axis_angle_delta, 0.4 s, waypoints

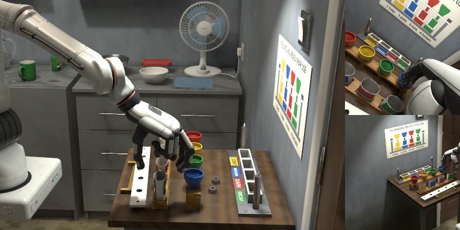R 579 -86 122, 0 1 -100, 99 11 0, 86, tips 22 12 177, 33 117 178, 8 122 178, -14 57 94, -30 55 85. Base. Camera 754 -1206 694, -12 93 -35, 99 13 1

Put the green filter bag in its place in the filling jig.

position: 0.0 -0.1 -0.6; rotation: -0.30 -0.65 -0.70 0.5; gripper: 5.3; thumb: 0.0 1.6 0.0; index: 0.0 -1.6 0.0; middle: 0.1 -2.0 0.0; ring: 0.0 0.1 0.1; little: 0.0 0.0 0.0
base: 0.0 0.0 0.0
